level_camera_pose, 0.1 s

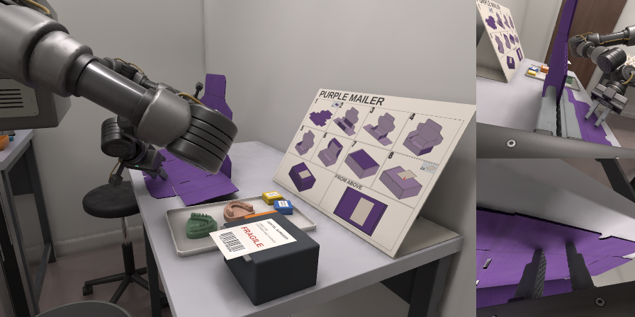R -233 312 845, 26 70 66, -93 -1 37, 26. L -133 159 1096, 33 -1 -94, -94 -8 -33, 2. Base. Camera 330, 0 29 96, 100 0 0
R442578461526570566407499537026 L467540524533499406406492467002 B500500500

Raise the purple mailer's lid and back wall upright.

R441579462524572565407498536066 L471546526534498406408481467030
